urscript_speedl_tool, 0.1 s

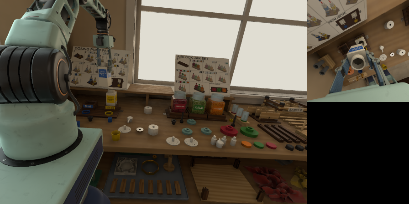R -281 147 914, 2 100 0, 98 -2 -19, 55. Base. Camera 1289, 3 35 94, 100 -8 0

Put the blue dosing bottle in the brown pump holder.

speedl(in_tool([0.000, -0.202, 0.119, -0.03, 0.01, -0.33]), a=5)
rq_move(171)
set_base([0.000, 0.000, 0.00])
